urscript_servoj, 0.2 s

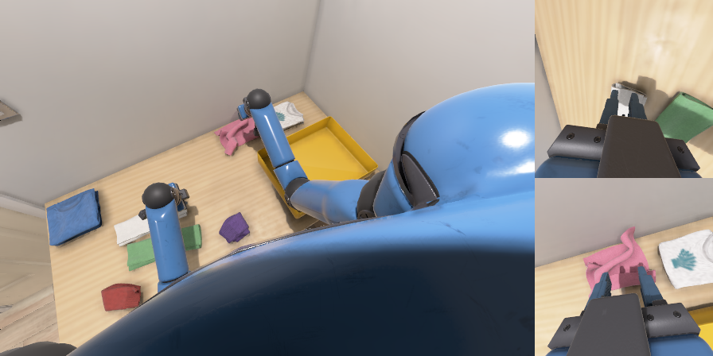R joints 0 22 93 0 -78 0, 684 -221 157, 59 0 -81, -1 -100 0, 50. L joints -12 -3 117 -4 -94 -79, 468 148 81, 33 0 -94, -94 0 -33, 22. Torso joints 680. Base. Camera 87 -27 805, 40 -19 -89, -43 -90 0
servoj([0.0085, 0.3775, 1.6199, 0.0006, -1.3691, 0.0028]) # right
rq_move(121) # right
servoj([-0.2110, -0.0604, 2.0400, -0.0695, -1.6470, -1.3731]) # left
rq_move(196) # left
set_torso([0.680])
set_base([0.000, 0.000, 0.0000])

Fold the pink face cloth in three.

servoj([0.0085, 0.3809, 1.6265, 0.0006, -1.3792, 0.0027]) # right
servoj([-0.2111, -0.0425, 2.0824, -0.0701, -1.7092, -1.3777]) # left
set_torso([0.662])
set_base([0.000, 0.000, -0.0002])
